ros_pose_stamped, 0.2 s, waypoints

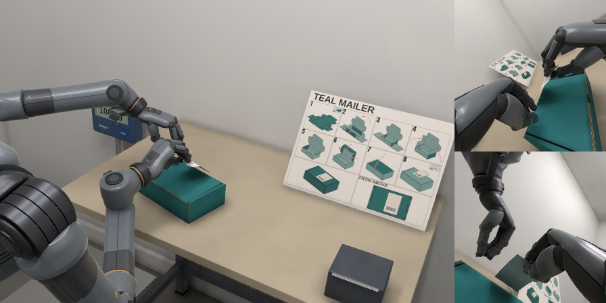R 635 -50 150, 87 -13 -47, 46 -6 88, 0, tips 17 38 123, 24 51 124, 6 51 124, -13 47 120. L 689 33 120, 8 -27 -96, -50 82 -28, 4, tips 17 -37 124, 24 -57 125, 6 -57 124, -13 -57 121. Base. Camera -269 -788 801, 74 48 -48, 57 -82 5
right_pose: {position: {x: 0.6347, y: -0.0500, z: 0.1502}, orientation: {x: 0.646, y: 0.562, z: 0.334, w: 0.394}}
right_gripper: {position: 0.0000}
right_thumb: {thumb_x: 0.0171, thumb_y: 0.0384, thumb_z: 0.1229}
right_index: {index_x: 0.0238, index_y: 0.0510, index_z: 0.1244}
right_middle: {middle_x: 0.0056, middle_y: 0.0513, middle_z: 0.1243}
right_ring: {ring_x: -0.0126, ring_y: 0.0469, ring_z: 0.1203}
left_pose: {position: {x: 0.6892, y: 0.0329, z: 0.1200}, orientation: {x: -0.263, y: 0.954, z: -0.143, w: 0.005}}
left_gripper: {position: 0.0038}
left_thumb: {thumb_x: 0.0167, thumb_y: -0.0365, thumb_z: 0.1239}
left_index: {index_x: 0.0243, index_y: -0.0567, index_z: 0.1251}
left_middle: {middle_x: 0.0056, middle_y: -0.0569, middle_z: 0.1241}
left_ring: {ring_x: -0.0135, ring_y: -0.0572, ring_z: 0.1214}
base: {forward: 0.0000, left: 0.0000, turn_left: 0.000}

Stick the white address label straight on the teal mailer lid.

right_pose: {position: {x: 0.6264, y: -0.0490, z: 0.1311}, orientation: {x: 0.645, y: 0.564, z: 0.335, w: 0.393}}
right_thumb: {thumb_x: 0.0180, thumb_y: 0.0470, thumb_z: 0.1202}
right_index: {index_x: 0.0230, index_y: 0.0450, index_z: 0.1223}
right_middle: {middle_x: 0.0056, middle_y: 0.0477, middle_z: 0.1226}
right_ring: {ring_x: -0.0128, ring_y: 0.0468, ring_z: 0.1208}
left_pose: {position: {x: 0.6890, y: 0.0330, z: 0.1202}, orientation: {x: -0.263, y: 0.954, z: -0.144, w: 0.002}}
left_thumb: {thumb_x: 0.0168, thumb_y: -0.0365, thumb_z: 0.1240}
left_index: {index_x: 0.0244, index_y: -0.0575, index_z: 0.1254}
left_middle: {middle_x: 0.0056, middle_y: -0.0569, middle_z: 0.1238}
left_ring: {ring_x: -0.0130, ring_y: -0.0571, ring_z: 0.1214}
base: {forward: 0.0000, left: 0.0000, turn_left: 0.001}
